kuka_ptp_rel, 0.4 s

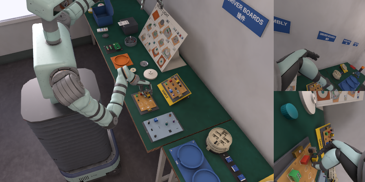R joints 29 8 -47 100 11 -123 73, 456 -88 33, 12 -56 -82, 99 8 9, 12, tips 12 23 105, 13 57 106, 5 38 56. L joints 78 65 -35 104 112 -59 92, 522 80 495, -9 -89 -44, -100 10 1, 81, tips 13 10 103, 18 -89 104, 3 -89 105. Torso joints 254. Base. Camera 142 -865 1056, 19 62 -76, 95 -31 -1

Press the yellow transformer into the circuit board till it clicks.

R: PTP_REL {A1 -0.05, A2 -0.21, A3 0.29, A4 0.47, A5 0.08, A6 -0.51, A7 -0.29}
R: GRIP(12.3)
R: SET_middle({middle_x 0.0, middle_y -1.6, middle_z 4.7})
